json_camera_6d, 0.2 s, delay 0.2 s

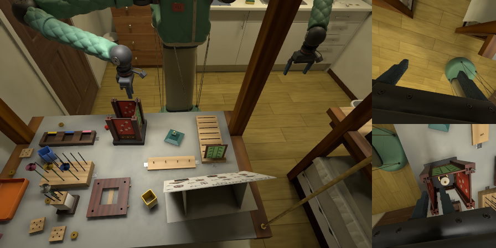R -275 -149 963, -4 63 77, 3 77 -63, 26. L 626 -297 1108, -3 63 78, -99 8 -10, 110. Base. Camera 937, 3 -63 -78
{"right": {"position": [-0.275, -0.149, 0.963], "rotation": [0.999, 0.002, 0.046, 0.028, 0.774, -0.633], "gripper": 0.026}, "left": {"position": [0.626, -0.297, 1.108], "rotation": [0.126, 0.773, -0.621, -0.992, 0.078, -0.104], "gripper": 0.110}, "base": [0.000, 0.000, 0.000]}

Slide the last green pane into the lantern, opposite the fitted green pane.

{"right": {"position": [-0.183, -0.110, 0.939], "rotation": [0.999, -0.009, 0.052, 0.040, 0.775, -0.630], "gripper": 0.026}, "left": {"position": [0.627, -0.295, 1.108], "rotation": [0.126, 0.774, -0.621, -0.991, 0.077, -0.105], "gripper": 0.110}, "base": [0.000, 0.000, -0.002]}
